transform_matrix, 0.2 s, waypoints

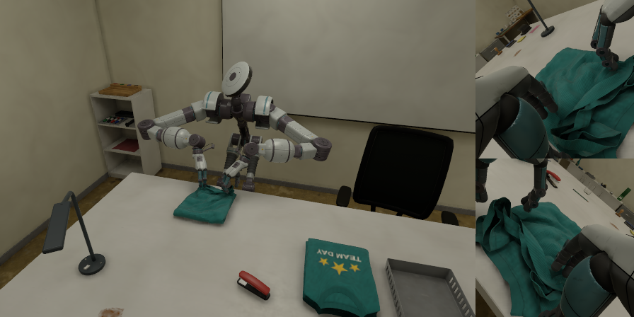R 634 -85 62, 11 4 -99, 92 38 11, 69, tips 21 13 153, 30 103 155, 5 103 155. L 677 109 83, 10 -5 -99, -87 48 -11, 69, tips 21 -13 153, 30 -103 155, 6 -103 155. Base. Camera 2016 487 1051, -85 -22 -49, -25 97 1
right matrix: -0.384 0.917 0.105 0.634 0.923 0.381 0.043 -0.085 0.000 0.114 -0.993 0.062; gripper: 0.069; thumb: 0.021 0.013 0.153; index: 0.030 0.103 0.155; middle: 0.005 0.103 0.155
left matrix: -0.484 -0.869 0.104 0.677 -0.875 0.482 -0.048 0.109 -0.008 -0.114 -0.993 0.083; gripper: 0.069; thumb: 0.021 -0.013 0.153; index: 0.030 -0.103 0.155; middle: 0.006 -0.103 0.155
base: 0.000 0.000 0.000

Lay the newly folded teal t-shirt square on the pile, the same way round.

right matrix: -0.383 0.917 0.107 0.633 0.924 0.381 0.044 -0.084 0.000 0.116 -0.993 0.054; gripper: 0.070; thumb: 0.022 0.013 0.153; index: 0.030 0.102 0.155; middle: 0.005 0.102 0.155
left matrix: -0.483 -0.869 0.108 0.677 -0.875 0.481 -0.048 0.109 -0.010 -0.118 -0.993 0.066; gripper: 0.071; thumb: 0.021 -0.012 0.153; index: 0.030 -0.104 0.155; middle: 0.006 -0.104 0.155
